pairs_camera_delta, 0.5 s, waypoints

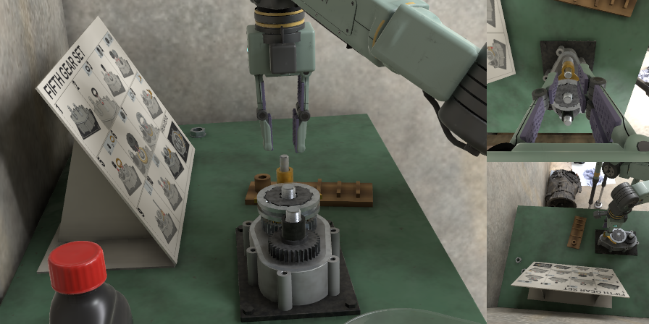R 54 -36 1010, 5 92 40, 100 -6 1, 28. Base. Camera 527, -5 -92 -39

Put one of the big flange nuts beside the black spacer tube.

position x=-2 y=-9 z=-5 rotation rx=-0.1 ry=+0.0 rz=-0.1 | base forward=+0 left=+0 turn_left=+0.0
